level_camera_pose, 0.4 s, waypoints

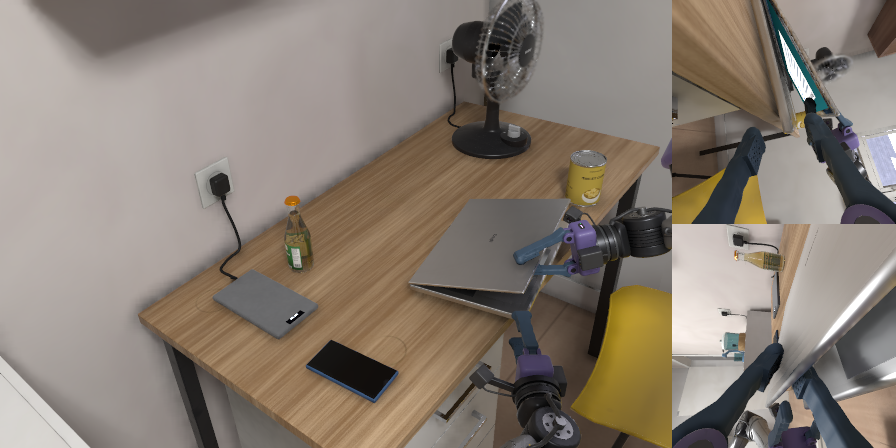R 271 680 852, -98 20 -2, 20 97 -12, 4. L 244 735 737, 7 0 100, 0 -100 0, 44. Camera 743, -5 56 83, 100 8 0
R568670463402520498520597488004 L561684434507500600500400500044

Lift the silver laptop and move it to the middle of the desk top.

R554671490402520504519597488000
